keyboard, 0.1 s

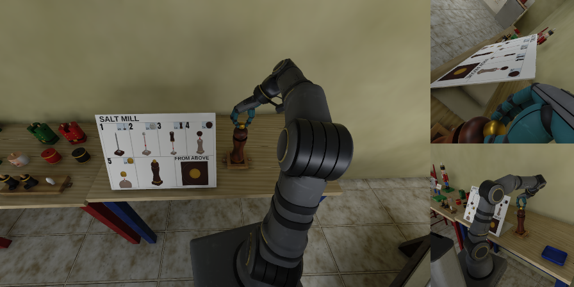R 98 424 480, 0 100 1, -100 0 8, 18, tips 12 23 105, 20 53 106, 5 55 106. Base. Camera 1446, 0 74 67, 100 0 0

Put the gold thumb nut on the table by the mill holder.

> x15
